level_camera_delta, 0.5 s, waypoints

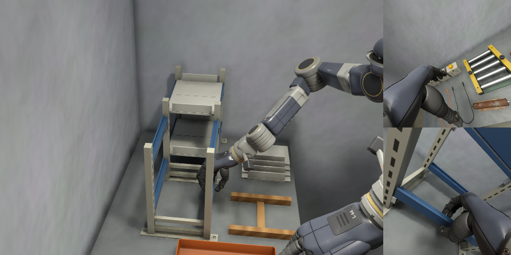R 76 875 1114, -13 99 2, -98 -13 12, 26, tips 15 26 124, 23 67 125, 6 67 125, -10 40 65, -22 39 60. L 188 503 435, 0 100 0, 100 0 3, 96, tips 15 12 123, 21 -106 124, 4 -106 125, -13 -107 122, -28 -104 102. Base. Camera 1812, 1 51 86, 100 -1 0

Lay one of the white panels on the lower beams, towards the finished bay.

R532462498501495522499t500500500i500500500m500500500r500500501l500500500 L500500500500500500500 B500500500
